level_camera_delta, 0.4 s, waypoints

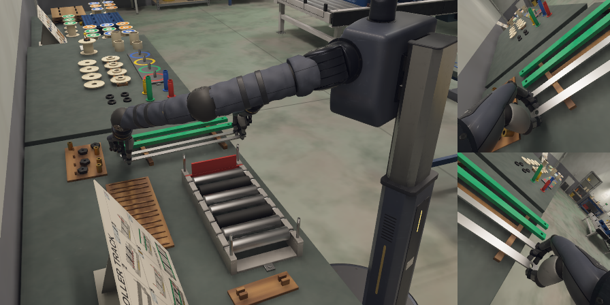R 31 794 1564, 0 100 0, -40 0 92, 13, tips 15 32 124, 24 61 126, 6 61 125, -10 40 62, -21 40 56. L -359 795 1395, 0 100 0, 40 0 -92, 13, tips 15 -32 124, 24 -61 126, 6 -61 126, -10 -40 63, -21 -39 57. Base. Camera 830, -1 49 87, 100 2 0

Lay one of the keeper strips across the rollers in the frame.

R500404500500500500487t501511497i499492498m500494498r500500496l500500497 L500404500500500500487t501487496i499506498m500506497r500500496l500499496 B500500500
